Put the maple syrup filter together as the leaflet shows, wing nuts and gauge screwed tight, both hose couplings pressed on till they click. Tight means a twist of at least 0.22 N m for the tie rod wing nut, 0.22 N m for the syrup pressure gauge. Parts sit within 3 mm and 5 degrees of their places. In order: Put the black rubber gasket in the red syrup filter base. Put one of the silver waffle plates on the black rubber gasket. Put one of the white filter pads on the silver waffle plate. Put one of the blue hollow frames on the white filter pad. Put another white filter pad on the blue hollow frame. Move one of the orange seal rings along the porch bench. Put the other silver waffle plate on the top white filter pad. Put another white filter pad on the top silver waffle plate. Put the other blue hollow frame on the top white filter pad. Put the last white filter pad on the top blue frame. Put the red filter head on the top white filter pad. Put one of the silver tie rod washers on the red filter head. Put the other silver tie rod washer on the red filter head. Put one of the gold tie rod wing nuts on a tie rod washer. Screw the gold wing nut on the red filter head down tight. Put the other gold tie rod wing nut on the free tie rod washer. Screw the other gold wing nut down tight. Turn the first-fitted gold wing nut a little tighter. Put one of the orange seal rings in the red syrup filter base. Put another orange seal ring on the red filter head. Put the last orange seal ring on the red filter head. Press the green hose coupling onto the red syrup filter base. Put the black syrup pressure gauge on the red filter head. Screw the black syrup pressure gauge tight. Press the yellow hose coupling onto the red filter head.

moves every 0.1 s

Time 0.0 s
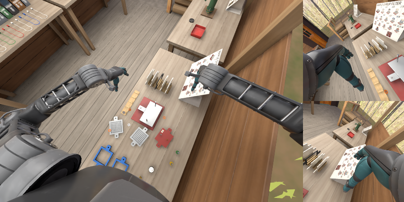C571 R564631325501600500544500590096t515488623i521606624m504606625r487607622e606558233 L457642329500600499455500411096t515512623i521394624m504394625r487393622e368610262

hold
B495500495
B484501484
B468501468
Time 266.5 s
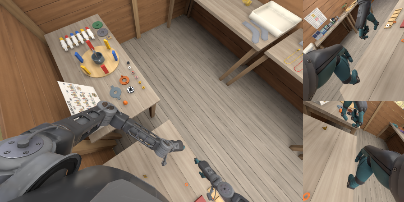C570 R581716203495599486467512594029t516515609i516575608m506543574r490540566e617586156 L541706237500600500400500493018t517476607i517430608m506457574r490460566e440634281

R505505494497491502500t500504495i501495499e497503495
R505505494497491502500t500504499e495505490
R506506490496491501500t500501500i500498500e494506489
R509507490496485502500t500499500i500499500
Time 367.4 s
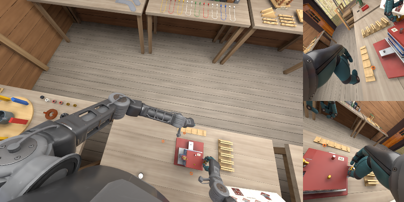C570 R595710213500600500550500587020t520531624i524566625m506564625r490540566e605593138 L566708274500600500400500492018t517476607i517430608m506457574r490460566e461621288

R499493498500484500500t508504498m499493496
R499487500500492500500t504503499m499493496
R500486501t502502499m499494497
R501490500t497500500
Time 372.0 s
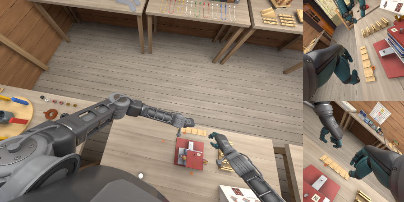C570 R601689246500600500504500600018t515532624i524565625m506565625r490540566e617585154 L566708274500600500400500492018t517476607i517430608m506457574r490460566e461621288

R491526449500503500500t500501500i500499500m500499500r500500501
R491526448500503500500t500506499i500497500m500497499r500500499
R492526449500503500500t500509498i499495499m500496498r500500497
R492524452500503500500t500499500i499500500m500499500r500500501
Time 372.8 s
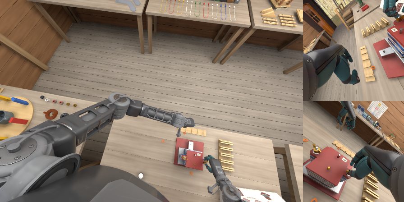C570 R595706213500600501511499599016t515531624i523563625m506562625r490540566e612583142 L566708274500600500400500492018t517476607i517430608m506457574r490460566e461621288

hold
hold
R500500500
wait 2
R500504500
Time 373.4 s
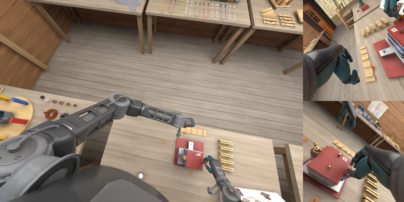C570 R595706213500600500511500599017t515530625i524563626m506562625r490540566e612583142 L566708274500600500400500492018t517476607i517430608m506457574r490460566e461621288

R500508500
R500510500
R500509500500503500500
R500506500500513500500
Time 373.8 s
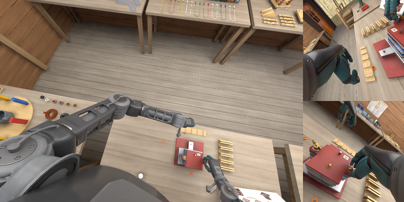C570 R595710213500600500514500599017t515530625i524563626m506562625r490540566e610587141 L566708274500600500400500492018t517476607i517430608m506457574r490460566e461621288

R500502501500525500500
R500500501499531500500
R501500501499532500500
R501500501500531500500
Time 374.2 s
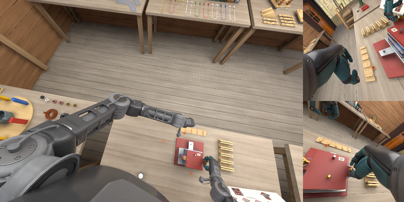C570 R595710213500600500555500583018t514530625i524563626m506563625r490540566e606592138 L566708274500600500400500492018t517476607i517430608m506457574r490460566e461621288

R501500501500531500500
R501500500499532500500
R501500500499532500500t504503500
R502501499500532499500e478527496
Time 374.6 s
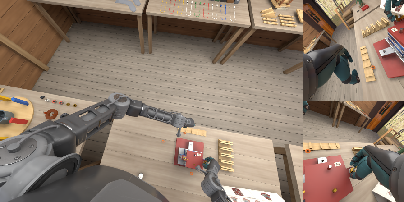C570 R596710214500600500586500550023t508527625i524563626m507569627r490540566e598602135 L566708274500600500400500492018t517476607i517430608m506457574r490460566e461621288

R502501498500532499500t510505500m498495499
R500500502500532500500t509505499m499493498
R500499505500532500500t509505499m500495499
R501499506500532500500t511505499m501500500
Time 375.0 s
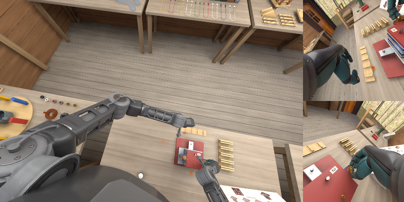C571 R596710212500600499600500507018t506529624i525563626m506561625r490540566e587613134 L566708274500600500400500492018t517476607i517430608m506457574r490460566e461621288

R502499505501533500500t514505499e473529511
R503499505501533499500i498499499m500502500e475528514
R504499505500531499500t517505500i498499499
R504499504500524500500t518506500
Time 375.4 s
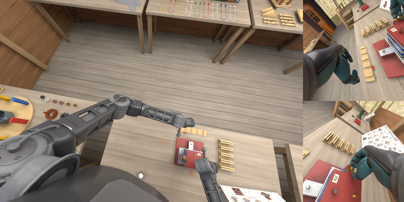C570 R596710213499600499593500464018t505530623i525563625m506563625r490540566e577624139 L566708274500600500400500492018t517476607i517430608m506457574r490460566e461621288

R504499504500517500500t520506500
R505499502500513499500t519509498i498499500
R502499499500512499500t501501500
R501500499500511500500t492497501
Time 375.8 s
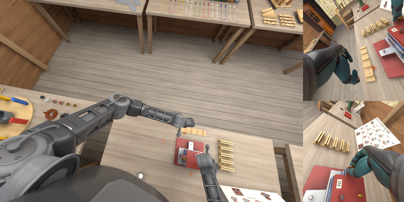C570 R597710214500600500585500447013t525535623i523562625m506563625r490540566e572629142 L566708275500600500400500492018t517476607i517430608m506457574r490460566e461621288

R501500499500512500500t490496501
R501500498499519500500t493497500
R500500498499527500500t497498500i500501500e483515518
R500500497499532500500
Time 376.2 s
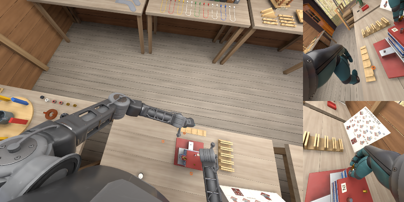C570 R597710214500600500565500424018t516531624i524564626m506563625r490540566e566634147 L566708275500600500400500492018t517476607i517430608m506457574r490460566e461621288

R500500496499532500500
R500500499500532500500
R500500500500530500500e485512521
R500501500500519500500
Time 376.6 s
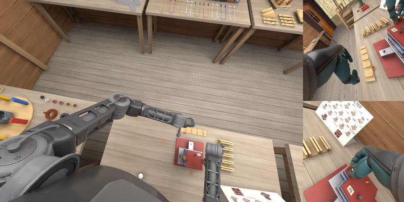C570 R597710213500600500526500403017t516531624i523563625m506563625r490540566e558640156 L566708274500600500400500492018t517476607i517430608m506457574r490460566e461621288

hold
R501500500
hold
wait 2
R500500500500488500500t499496500i501503500m500503500
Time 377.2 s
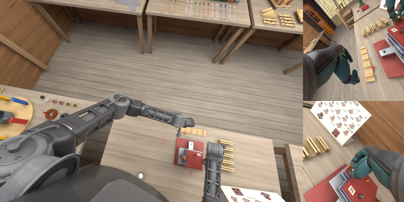C570 R597710213500600500524500403017t516531624i523563625m506563625r490540566e557640157 L566708274500600500400500492018t517476607i517430608m506457574r490460566e461621288

R500499501500477499500
R499498500500476499500
R499496501500481500500t500499500i500501500
R500491500500488500500
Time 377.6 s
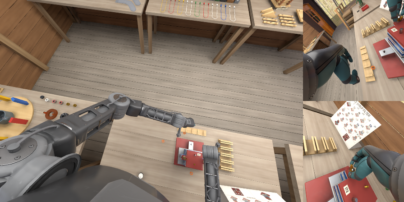C570 R597709213500600500552500415024t515527624i524567625m506566625r490540566e562637151 L566708274500600500400500492018t517476607i517430608m506457574r490460566e461621288

R500486500
R500489501
R500495500e504498499
hold
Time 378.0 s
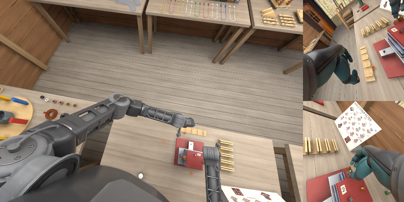C570 R597705213500600500556500417024t515527624i524566625m506566625r490540566e563635149 L566708274500600500400500492018t517476607i517430608m506457574r490460566e461621288

hold
R500500500
hold
hold
B499503500
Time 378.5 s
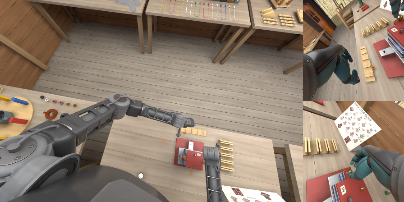C570 R597705213500600500556500417024t515527624i524566625m506566625r490540566e564635149 L566708274500600500400500492018t517476607i517430608m506457574r490460566e461621288

B497511500
B493524500
B490537500
B487548500
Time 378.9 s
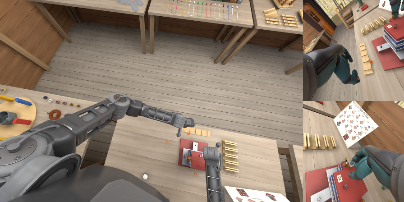C571 R593707212500600500555500417024t515527624i524566625m506566625r490540566e561637147 L562710273500600500400500492018t517476607i517430608m506457574r490460566e459623287

B484555500
B483560500
B483563500
B483562501
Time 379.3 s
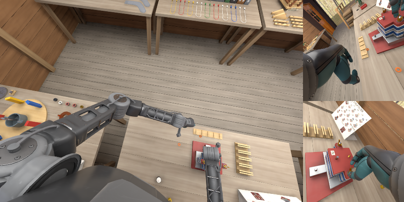C570 R591705211500600500556500417024t515527624i524566625m506566625r490540566e561636146 L560708272500600500400500492018t517476607i517430608m506457574r490460566e458622285

B484558501
B486552500
B488543500
B491533500
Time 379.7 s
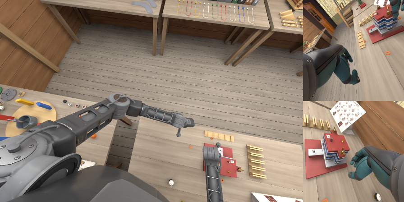C571 R596703211500600500555500416024t515527624i524566625m506566625r490540566e564634146 L565707272500600500400500493018t517476607i517430608m506457574r490460566e462620286

B495520500
B498508500
hold
hold
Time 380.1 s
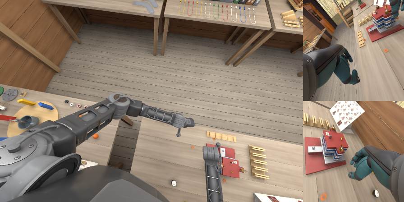C570 R594708209501600500555500416024t515527624i524566625m506566625r490540566e560639145 L564711271500600500400500493018t517476607i517430608m506457574r490460566e458625285

hold
hold
R502500500500498500500t500501500m500499500
R511500498500491500500t500502500
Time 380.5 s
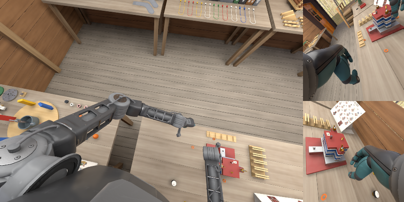C570 R595708210500600500557500418024t515527624i524566625m506566625r490540566e561638145 L563712271500600500400500493018t517476607i517430608m506457574r490460566e458625285

R522500495500482500500t501507499i499497500m500497499r500500498
R532500493500474500500t500501500i500499500m500499500r500500499
R537500492500469500500t500506498i500497499m500497499r500500499e536470476
R539500492500466499500t499500500i500499500m500500501r500500501e538464476
